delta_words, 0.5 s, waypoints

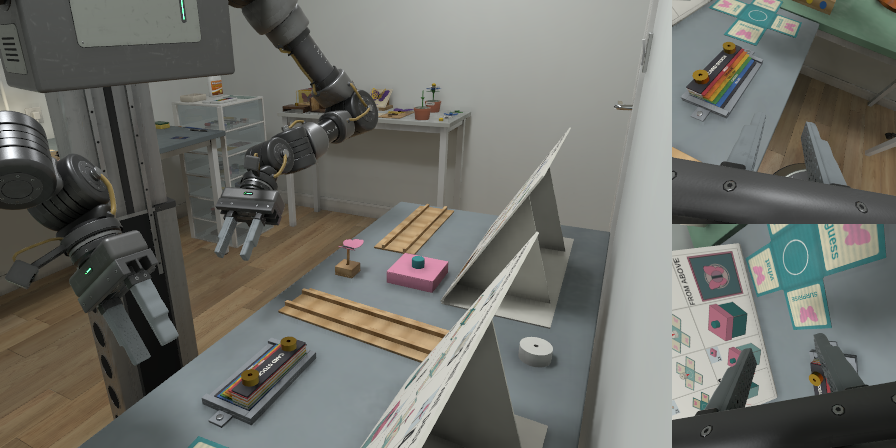R -225 335 492, 50 77 -40, -69 63 36, 60. L -189 355 791, -25 57 -78, -95 0 30, 38. Base. Camera 487, -1 37 93, 100 3 0

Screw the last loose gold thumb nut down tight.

done
